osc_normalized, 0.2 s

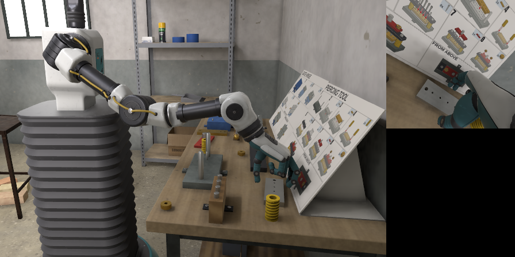R 670 -445 42, 0 0 -100, 97 -24 0, 67, tips 15 6 125, 24 88 126, 7 88 126, -10 40 66, -21 39 60. Base. Camera 471 -1196 411, -2 96 -28, 100 2 -1

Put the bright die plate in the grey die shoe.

[0.003, -0.002, -0.101, 0.000, 0.000, 0.000, -0.40, 0.000, 0.000, 0.000, 0.000, 0.000, 0.000, 0.000, 0.000, 0.000, 0.000, 0.000, 0.000, 0.000, 0.000, 0.000, 0.000, 0.000, 0.000]
